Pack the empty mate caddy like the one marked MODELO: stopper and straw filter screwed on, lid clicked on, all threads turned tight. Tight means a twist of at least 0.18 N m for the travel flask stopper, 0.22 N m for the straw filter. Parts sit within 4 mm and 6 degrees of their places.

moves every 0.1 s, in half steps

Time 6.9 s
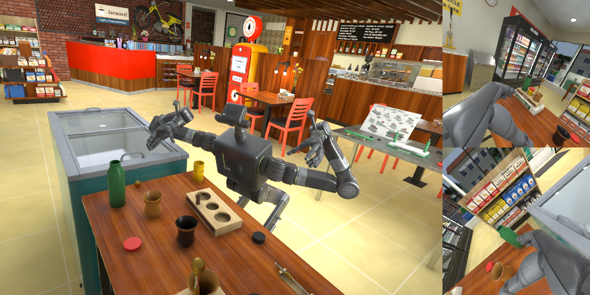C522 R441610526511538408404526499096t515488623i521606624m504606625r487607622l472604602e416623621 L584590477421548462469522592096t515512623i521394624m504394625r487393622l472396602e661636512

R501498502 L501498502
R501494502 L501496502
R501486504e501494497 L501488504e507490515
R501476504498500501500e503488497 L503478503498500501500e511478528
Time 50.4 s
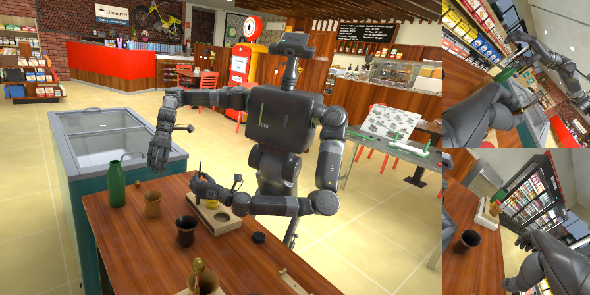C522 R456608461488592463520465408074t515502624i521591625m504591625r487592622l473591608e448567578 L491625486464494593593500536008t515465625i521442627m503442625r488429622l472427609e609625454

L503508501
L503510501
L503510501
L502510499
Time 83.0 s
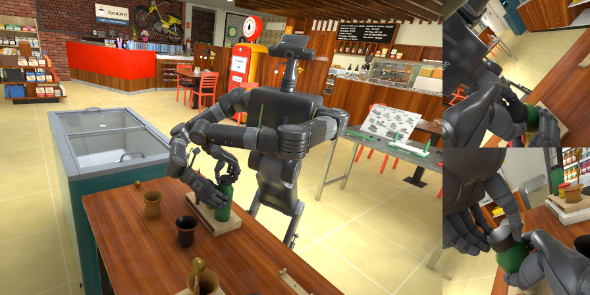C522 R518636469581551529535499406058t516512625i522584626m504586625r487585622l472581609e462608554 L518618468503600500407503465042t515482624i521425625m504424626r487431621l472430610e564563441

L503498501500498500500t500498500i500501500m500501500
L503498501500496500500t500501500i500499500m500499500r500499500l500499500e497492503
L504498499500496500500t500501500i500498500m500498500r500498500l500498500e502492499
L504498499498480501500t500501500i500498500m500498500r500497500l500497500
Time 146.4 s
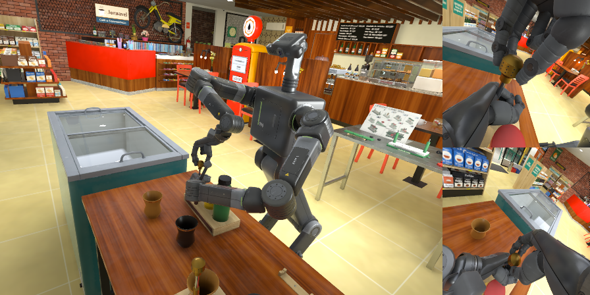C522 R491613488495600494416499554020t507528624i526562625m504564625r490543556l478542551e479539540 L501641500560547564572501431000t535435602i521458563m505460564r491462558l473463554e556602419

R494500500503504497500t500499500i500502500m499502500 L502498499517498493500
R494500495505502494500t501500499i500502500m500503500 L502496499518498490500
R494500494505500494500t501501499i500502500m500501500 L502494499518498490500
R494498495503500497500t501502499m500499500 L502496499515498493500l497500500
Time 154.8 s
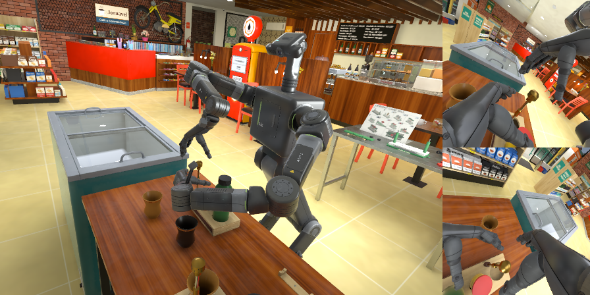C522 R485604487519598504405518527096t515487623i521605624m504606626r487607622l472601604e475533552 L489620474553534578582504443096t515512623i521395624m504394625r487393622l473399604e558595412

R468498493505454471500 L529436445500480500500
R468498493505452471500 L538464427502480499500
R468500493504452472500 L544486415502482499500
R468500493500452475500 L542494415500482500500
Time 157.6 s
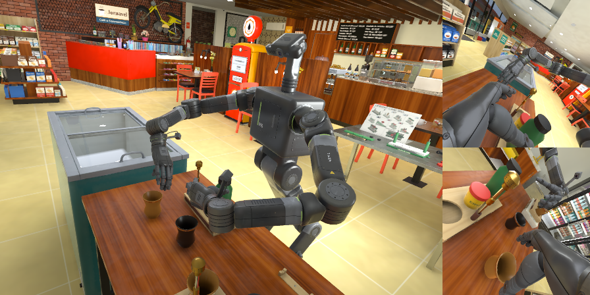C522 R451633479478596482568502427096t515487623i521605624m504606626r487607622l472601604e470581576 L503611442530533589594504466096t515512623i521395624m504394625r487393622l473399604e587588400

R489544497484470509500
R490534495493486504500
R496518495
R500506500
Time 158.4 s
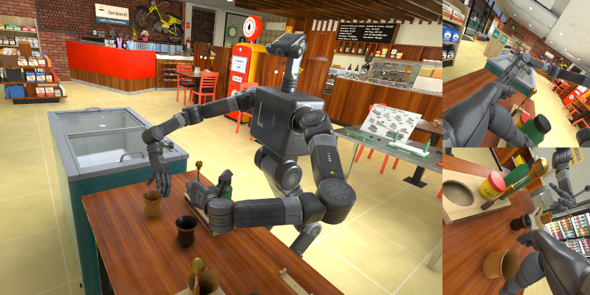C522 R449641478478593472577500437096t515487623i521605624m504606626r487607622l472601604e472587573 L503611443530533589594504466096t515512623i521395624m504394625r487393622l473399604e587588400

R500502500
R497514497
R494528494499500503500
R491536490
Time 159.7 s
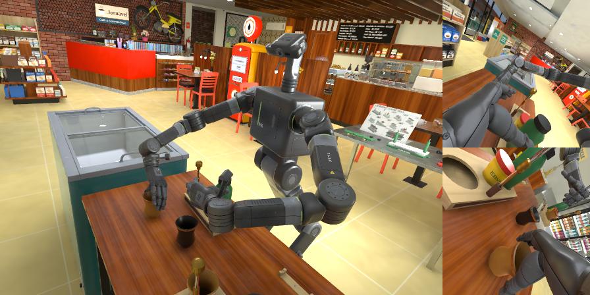C522 R446653474477593472577500437096t515488623i521605624m504606626r487607622l472601604e475592565 L503611443530533589594504466096t515512623i521395624m504394625r487393622l473399604e587588400

Rt500510501i500486501m500490499r500490500l500490504
Rt500512501i500486501m500488500r500489500l500489504
Rt500513500i500488500m500487500r500489500l500492503
Rt500512500i500489500m500487500r500489500l500491501
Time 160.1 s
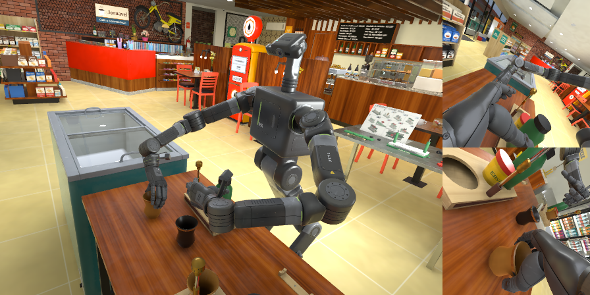C522 R446653474477593472577500437071t515503624i521587626m504591625r487592622l472589609e475592565 L503611443530533589594504466096t515512623i521395624m504394625r487393622l473399604e587588400

Rt500513500i500489500m500488500r500489500l500487500
Rt500513500i500489500m500488500r500489500l500489500
Rt500499500i500501500r500489500l500495500
Rt500505500i500497500m500499500r500494500l500502500
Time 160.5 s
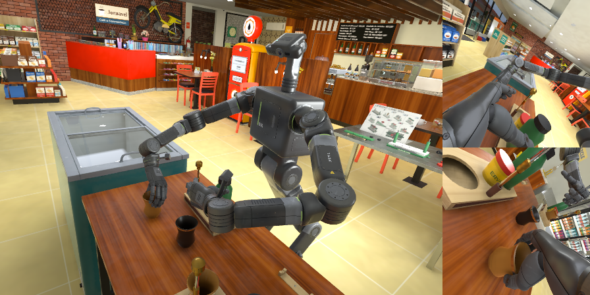C522 R446653474477593472577500437059t516507624i521581626m504582626r487579622l472577609e475592565 L503611443530533589594504466096t515512623i521395624m504394625r487393622l473399604e587588400

Rt500515499i500493499m500499499r500498499l501504500
Rt500523498i500490499m500498499r500498499l500503500
Rt500520498m501495499l500499500
R503498501t500520498i500487499m501491499l500499500
Ri500487498e499492496
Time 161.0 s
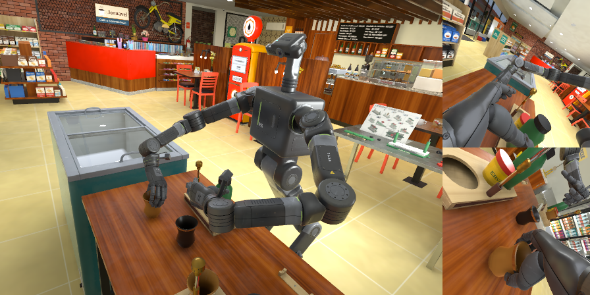C522 R446654474477593472577500436055t515512624i521581626m504583625r487580622l472579609e475592565 L503611443530533589594504466096t515512623i521395624m504394625r487393622l473399604e587588400

Rl500499500
hold
hold
hold
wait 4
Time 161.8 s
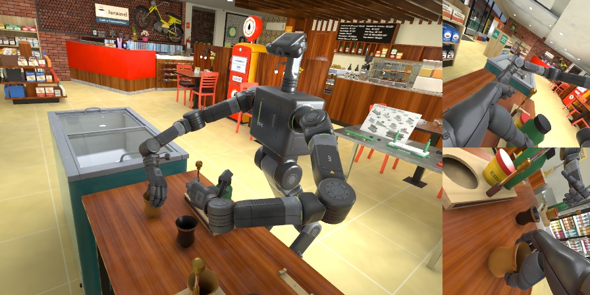C522 R446654474477593472577500437054t515512624i522580625m504583625r487580622l472579609e475591565 L503611443530533589594504466096t515512623i521395624m504394625r487393622l473399604e586587400

R501492502
R501482502
R503468510500496500500
R506458525500488500500
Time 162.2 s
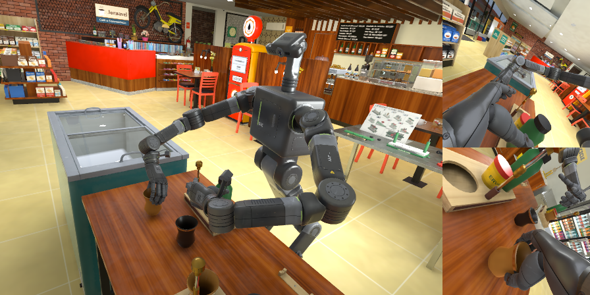C522 R447650475477593472579500438054t515512624i522580625m504583626r487580622l472579609e475590566 L503611442530533589594504466096t515512623i521395624m504394625r487393622l473399604e586587400

R509456548498480501500
R516468577498468501500t501520497i499488498r501497500l501499500
R525482597500458500500
R536486600499454498500e495492564
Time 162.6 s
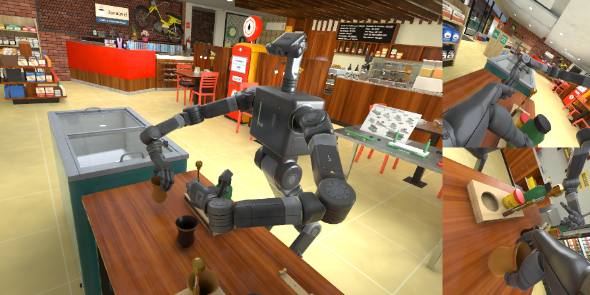C522 R451644491485593466592501460054t516512624i521580625m504583625r488580622l472579609e473588578 L503611443530533589594504466096t515512623i521395624m504394625r487393622l473399604e586587400

R549484589499454498500e495488558
R567482577502452499500
R581482563502452499500
R593482542502452499500
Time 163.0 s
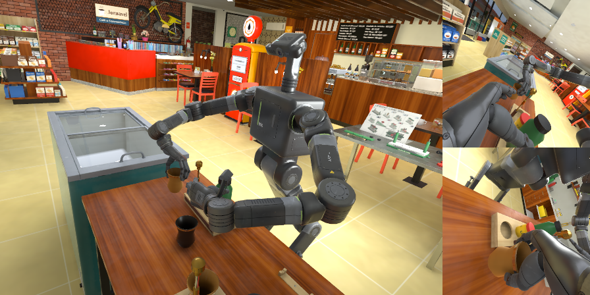C522 R466640506497593463600501493054t516512624i521580625m504583625r488580622l472579609e473586590 L503611443530533589594504466096t515512623i521395624m504394625r487393622l473399604e587587400

R599484521499452498500
R599486500499454498500e496500482
R595490489501458497500e495500466
R581496485502462499500e498504461
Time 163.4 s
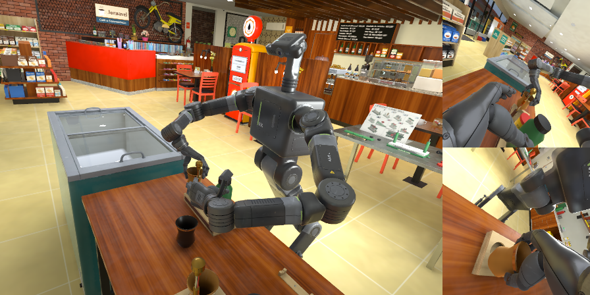C522 R487638506509593464597500526054t516512624i521580625m504583625r488580622l472579609e473587588 L503611443530533589594504466096t515512623i521395624m504394625r487393622l473399604e586588400

R562506489500472500500e500508466
R536518495500484500500
R513520500
R503512503
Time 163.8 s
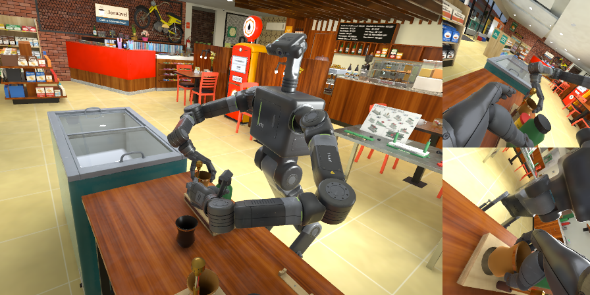C522 R493642504513593466593500536054t516512624i521580625m504583625r488580622l472579609e473589584 L503611443531533589594504466096t515512623i521395624m504394625r487393622l473399604e586588400

R501502504499500498500
R501498502
hold
R501498502
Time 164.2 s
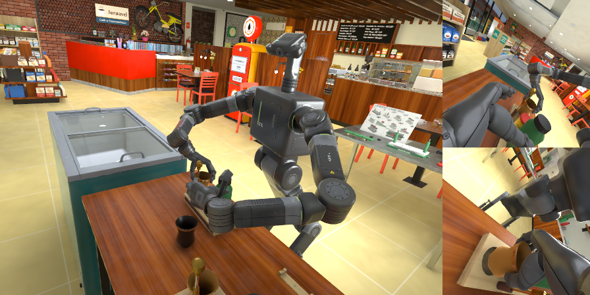C522 R493642504514593466593500536054t516512624i521580625m504583625r488580622l472579609e473589584 L503611443530533589594504466096t515512623i521395624m504394625r487393622l473399604e586588400

R501502502497500497500
R499506504496500493500
R499508504498500492500
R499510503498500492500
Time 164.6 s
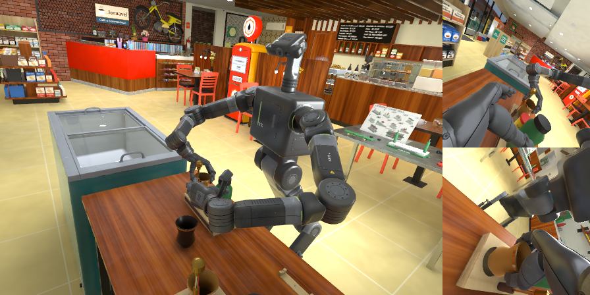C522 R493643504517592464593497536054t516512624i521580625m504583625r488580622l472579609e474591584 L503611443530533589594504466096t515512623i521395624m504394625r487393622l473399604e586588400

R501510502
R501510502
R501510502
R503510503
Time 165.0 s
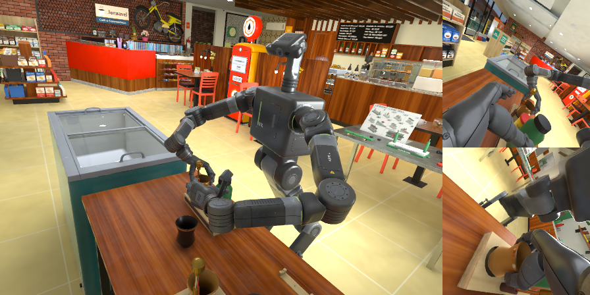C522 R493646504519591464593495536054t516512624i521580625m504583625r488580622l472579609e475592584 L503611443530533589594504466096t515512623i521395624m504394625r487393622l473399604e586588400

R503508503
R501508502
R501508502
R501510502
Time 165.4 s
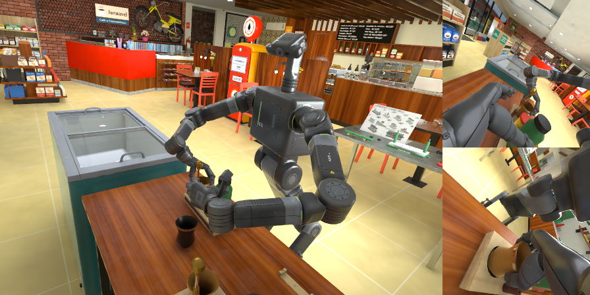C522 R493649504519591463593495536054t516512624i521580625m504583625r488580622l472579609e475593583 L503611443530533589594504466096t515512623i521395624m504394625r487393622l473399604e586588400

R501510504
R501510504
R501508502
R501508502
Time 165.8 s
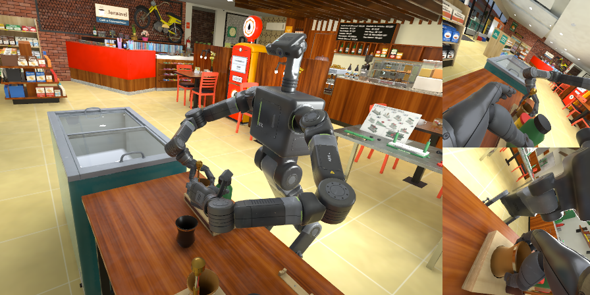C522 R493651504519591463593495536054t516512624i521580625m504583625r488580622l472579609e476595583 L503611443530533589594504466096t515512623i521395624m504394625r487393622l473399604e586588400

R501508502t502520498m500492498
R501506504
R499496504
hold
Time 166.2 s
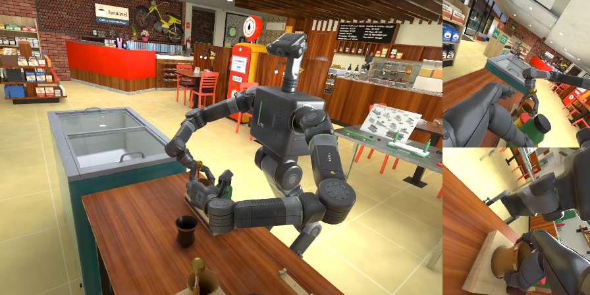C522 R493652504519591464593495536054t516512624i521579625m504582625r488580622l472578609e476595583 L503611443530533589594504466096t515512623i521395624m504394625r487393622l473399604e586588400

hold
R501498502
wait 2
Rt500513499i499492500m500495499
R501498502499500498500t500503500i500498500m500499500r500499500
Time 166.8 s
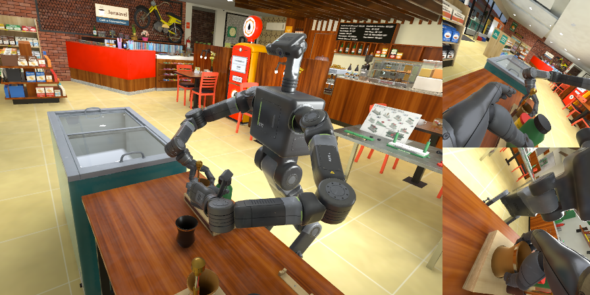C522 R493652504519591464593495536054t516512624i521580625m504582625r488580622l472578609e476595583 L503611443530533589594504466096t515512623i521395624m504394625r487393622l473399604e586588400

Rt500499500i500501500m500501500r500501500l500501500
Rt500499500i500501500m500501500r500502500l500502500
Rt500499500i500502500m500502500r500503500l500503500
Rt500498500i500502500m500503500r500503500l500503500
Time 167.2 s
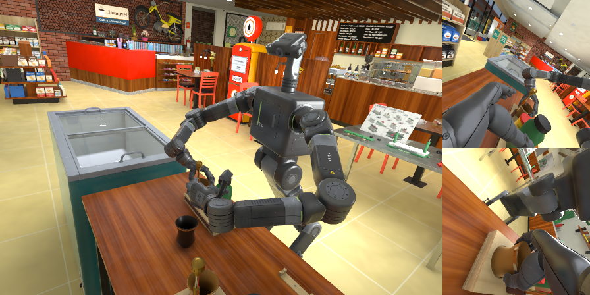C522 R493652504520591463593494536058t516510624i521582625m504584625r488582622l472580609e476595583 L503611443530533589594504466096t515512623i521395624m504394625r487393622l473399604e586588400

Rt500493500i500508500m500507500r500508500l500509500
Rt499489500i500512500m500511500r500513500l501511499
Rt499486500i500515500m500515500r500515499l501513496
Rt499485499i500513500m500515500r500515499l501511495
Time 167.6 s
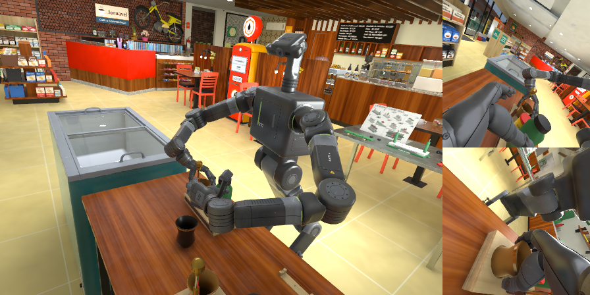C522 R493652504520591463593494536082t515498624i521595626m504596625r488595622l473593608e476595583 L503611443530533589594504466096t515512623i521395624m504394625r487393622l473399604e586588400

Rt500489499i500508500r500509500
Ri500506499r500506500l499507497
Rr500503500l499506497
Rr500502500l499507497
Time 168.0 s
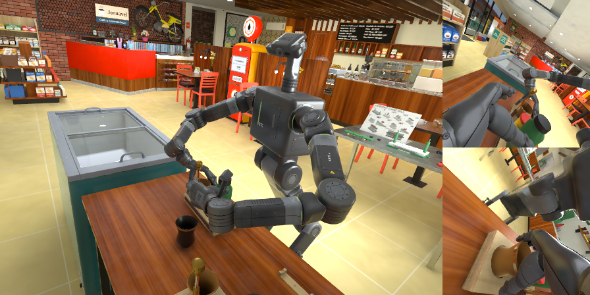C522 R493652504520591463593494536096t516488623i521604625m504606625r488605622l473599605e476595583 L503611443530533589594504466096t515512623i521395624m504394625r487393622l473399604e586588400

hold
hold
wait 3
Rl500499501
hold
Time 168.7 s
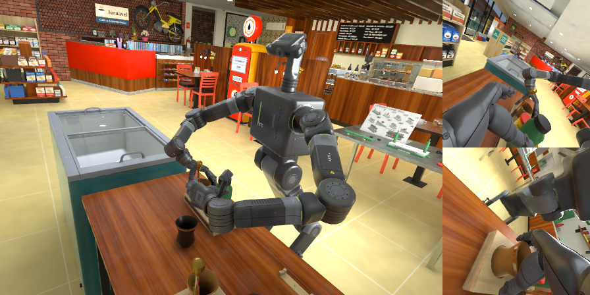C522 R493652504520591463593494536096t516488623i521606624m504606625r488607622l472604602e476595583 L503611443530533589594504466096t515512623i521395624m504394625r487393622l473399604e586588400

Rl499500500
Rl500501500
hold
hold
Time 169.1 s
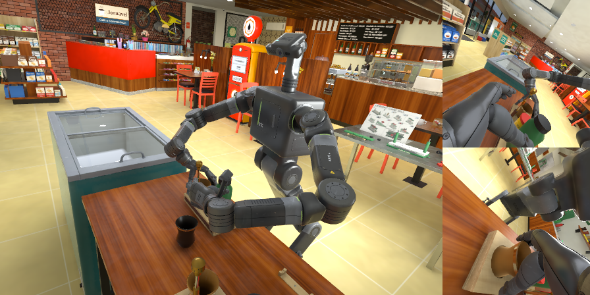C522 R493652504520591463593494536096t515488623i521606624m504606625r488607622l472604602e476595583 L503611443530533589594504466096t515512623i521395624m504394625r487393622l473399604e586588400

hold
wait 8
R499494504
R499484509
R494468514
